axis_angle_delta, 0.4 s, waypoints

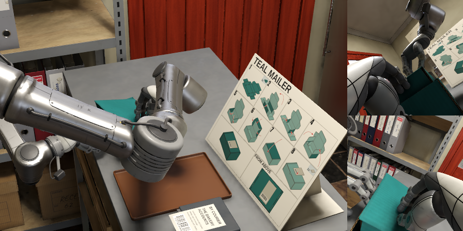R 606 -111 970, -16 36 -92, 31 90 30, 3, tips 17 42 134, 25 61 135, 7 62 135, -11 63 131. L 512 -72 933, 85 -7 -53, -52 4 -85, 52, tips 12 -12 135, 25 -81 136, 6 -80 135, -12 -82 131. Base. Camera -217 -1164 1864, 56 62 -55, 74 -67 0

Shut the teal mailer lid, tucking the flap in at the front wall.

right position: -1.1 0.2 -2.1; rotation: 0.12 0.99 0.07 0.4; gripper: 1.4; thumb: -0.2 -1.1 0.2; index: 0.0 0.1 0.0; middle: 0.0 0.0 0.0; ring: 0.0 0.0 0.0
left position: -2.6 0.3 2.2; rotation: 0.55 0.83 0.05 0.2; gripper: 4.7; thumb: 0.1 -0.8 0.0; index: 0.0 -0.3 0.0; middle: 0.1 -0.2 0.0
base: 0.0 0.0 0.0
